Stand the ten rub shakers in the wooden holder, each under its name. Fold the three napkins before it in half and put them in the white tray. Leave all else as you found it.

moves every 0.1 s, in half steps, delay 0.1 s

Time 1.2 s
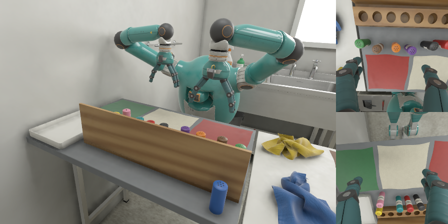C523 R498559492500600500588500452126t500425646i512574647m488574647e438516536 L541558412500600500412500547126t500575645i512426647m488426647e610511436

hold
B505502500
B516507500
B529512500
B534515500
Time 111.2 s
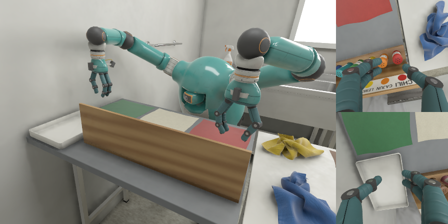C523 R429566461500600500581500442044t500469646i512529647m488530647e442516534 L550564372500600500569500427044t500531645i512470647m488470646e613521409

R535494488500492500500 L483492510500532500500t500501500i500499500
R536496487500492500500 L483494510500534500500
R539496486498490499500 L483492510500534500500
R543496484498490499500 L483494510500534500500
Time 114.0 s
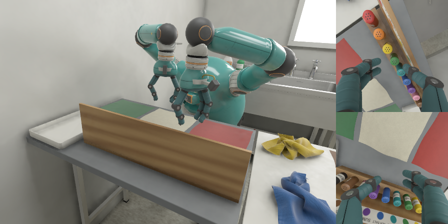C523 R501561435500600500600500497046t500468646i512531647m488531647e472510503 L519560382501600500412500452047t500532645i512468647m488468646e587518407

R529498486500492500500e525500486 L484500501499534502500
R527498490500494500500 L484500501499532502500
R521498491500496500500 L484500501500532500500
R517500493500496500500 L487500501500528500500
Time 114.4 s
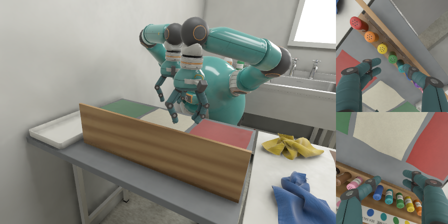C523 R507560432500600500600500502047t500467646i512531647m488531647e478509500 L516560382500600499403500475047t500532645i512468647m488468646e584519407

R513500495500496500500 L488500499500524500500
R510500497 L493500500500518500500
R507498497 L496500499500510500500
L498500499500504500500
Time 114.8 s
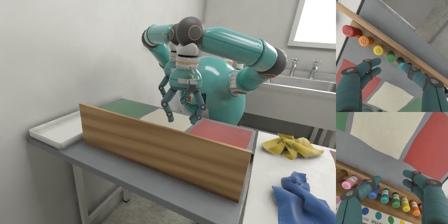C523 R510560431500600500600500505047t500467646i512532647m488531647e481510499 L513560382500600500400500494047t500532645i512468647m488468646e581519407

R500500500
hold
hold
hold
B494501493
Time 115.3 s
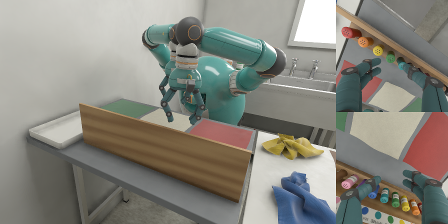C523 R510560431500600500600500505047t500467646i512532647m488531647e481510498 L513560382500600500400500495047t500532645i512468647m488468646e581519407

B485502480
B474504465
B464506452
B455508441
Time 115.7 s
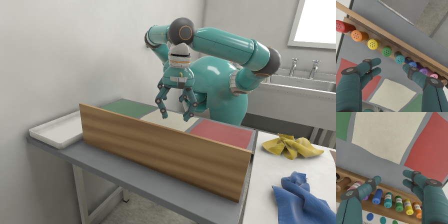C523 R509560439500600500600500497047t500467646i512532647m488531647e483510507 L508560391500600500400500503047t500532645i512468647m488468646e579519410

L503498502 B450509434
B447510429
B445511427
B446511428
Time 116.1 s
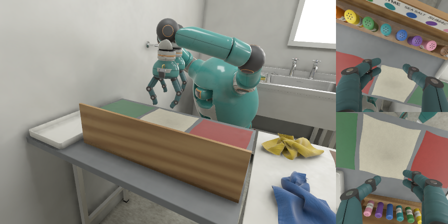C523 R509560466500600500597500477047t500467646i512532647m488531647e497510535 L498560419500600500403500523047t500532645i512468647m488468646e572519422

B449510432
B455509439
B463507449
B472505461
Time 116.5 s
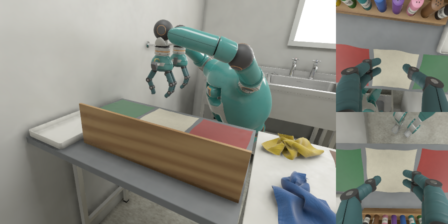C523 R515560490500600500591500458047t500467646i512532647m488531647e517510562 L495560446500600500409500542047t500532645i512468647m488468646e567519436

B481503475
B492501489
hold
hold
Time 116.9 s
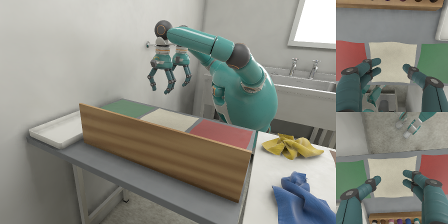C523 R518560498500600500588500452047t500467646i512532647m488531647e527510571 L495560455500600500412500548047t500532645i512468647m488468646e566519441

hold
hold
hold
hold
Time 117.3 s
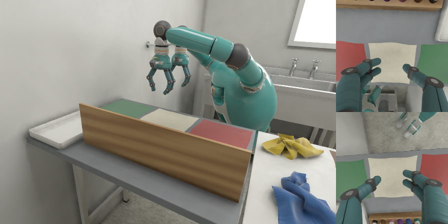C523 R517560497500600500588500452047t500467646i512532647m488531647e526510571 L494560454500600500412500547047t500532645i512468647m488468646e566519441

hold
R500510500 L500510500
R501522498 L500524500
R500538497 L497542498
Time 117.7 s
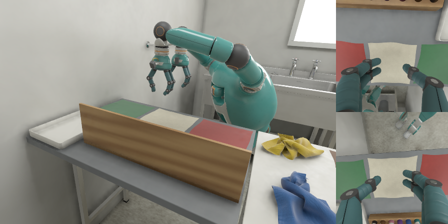C523 R517561497500600500588500452047t500467646i512532647m488531647e526510571 L494561455500600500412500548047t500532645i512468647m488468646e566520441

R500552497 L497556498
R500566497e486522500 L497570498
R500572497e486524500 L497578498
R501576498e484528498 L497580498
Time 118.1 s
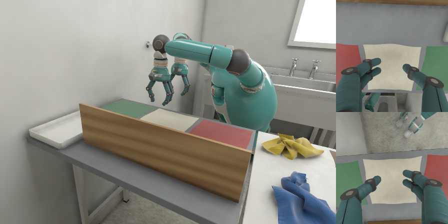C523 R517574497500600500588500452047t500467646i512532647m488531647e524514571 L494575454500600500412500547047t500532645i512468647m488468646e566524438

R502576497e486530495 L496580499
R501570496 L496574499
R500558497 L497562498
R501542498 L497544498
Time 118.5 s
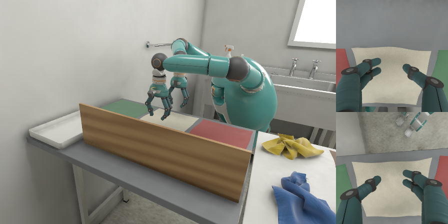C523 R517589496500600501588500452047t500467646i512532647m488531647e521521570 L493591454500600500412500547047t500532645i512468647m488468646e566531436

R500528500 L498530499
R500514500 L500514500
hold
hold
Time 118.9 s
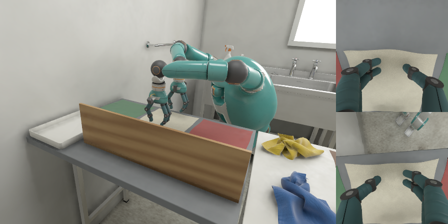C523 R517595496500600500588500452047t500467646i512532647m488531647e519525569 L493597454500600500412500547047t500532645i512468647m488468646e565533435

L500500500
R500500500 L500502500
R500508500498500499500 L500508500500502500500
R500518500 L500516500
R500524500 L500524500
R500526500e500506497 L500526500
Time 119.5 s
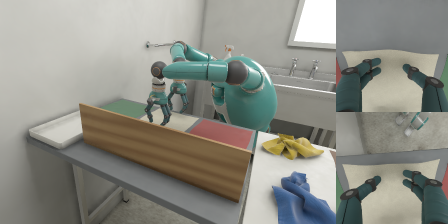C523 R517596496500600500588499452047t500467646i512532647m488531647e519526569 L493599454500600500412500548047t500532645i512468647m488468646e565534435

R500522500 L500522500
R500514500 L500514500
R500510500 L500508500
R500506500 L500506500
